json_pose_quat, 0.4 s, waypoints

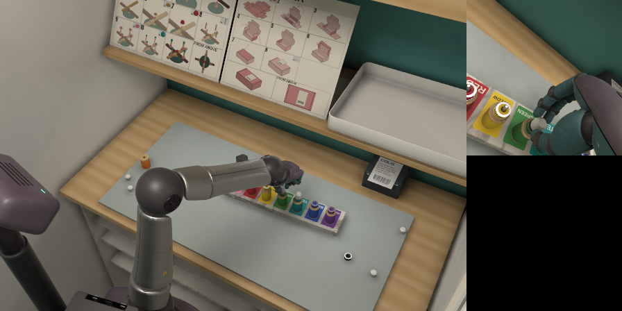R 543 -210 109, 3 1 -100, 98 -21 3, 14, tips 15 32 124, 24 61 125, 7 61 125, -10 42 56, -22 42 51. Base. Camera -416 -421 1277, 65 24 -72, 31 -95 -4
{"arm": {"position": [0.543, -0.210, 0.109], "rotation": [0.005, 0.777, 0.630, 0.014], "gripper": 0.014, "thumb": [0.015, 0.032, 0.124], "index": [0.024, 0.061, 0.125], "middle": [0.007, 0.061, 0.125], "ring": [-0.010, 0.042, 0.056], "little": [-0.022, 0.042, 0.051]}, "base": [0.000, 0.000, 0.000]}

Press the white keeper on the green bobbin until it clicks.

{"arm": {"position": [0.529, -0.213, 0.126], "rotation": [0.001, 0.777, 0.630, 0.003], "gripper": 0.025, "thumb": [0.015, 0.027, 0.124], "index": [0.024, 0.067, 0.125], "middle": [0.007, 0.067, 0.125], "ring": [-0.010, 0.040, 0.062], "little": [-0.022, 0.040, 0.054]}}
